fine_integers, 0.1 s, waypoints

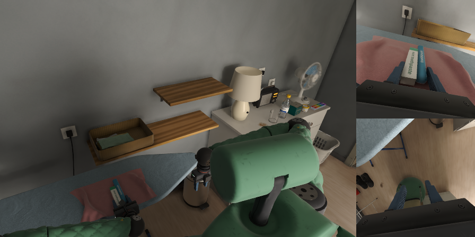R 517 -207 47, 3 0 -100, 1 -100 0, 49. L 665 177 -2, 97 0 -26, 0 -100 -1, 56. Base. Camera -119 344 975, 72 -45 -53, -50 -86 4
51659,-20747,4687,31391,113,528,4870,66516,17657,-215,-24899,63,-19062,5553,0,0,0

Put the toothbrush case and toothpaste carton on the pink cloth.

51708,-20774,4648,31397,112,528,4870,66516,17610,-303,-24885,-42,-19098,5376,-10,0,0
